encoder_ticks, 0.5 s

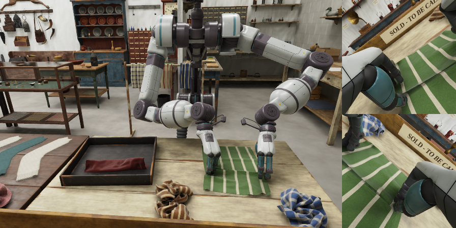R joints 40 12 -47 101 4 -79 40, 654 80 822, 2 0 -100, 98 18 2, 0, tips 17 47 154, 26 64 155, 5 63 155. L joints 67 63 -86 110 15 -44 74, 663 287 826, 17 -1 -99, -98 10 -17, 29, tips 21 -32 154, 30 -81 155, 6 -82 155. Torso joints 534. Base. Camera 1499 11 1402, -93 -11 -36, -11 99 -2
2508,2189,1509,3194,2091,1149,2498,0,17,47,154,26,64,155,5,63,155,2813,2760,1075,3295,2214,1543,2888,29,21,-32,154,30,-81,155,6,-82,155,534,0,0,2048

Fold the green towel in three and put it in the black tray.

2510,2189,1510,3195,2092,1148,2498,0,25,76,144,29,45,147,7,53,150,2878,2740,1040,3264,2387,1516,2781,25,21,-36,154,30,-82,155,6,-82,155,533,0,0,2048
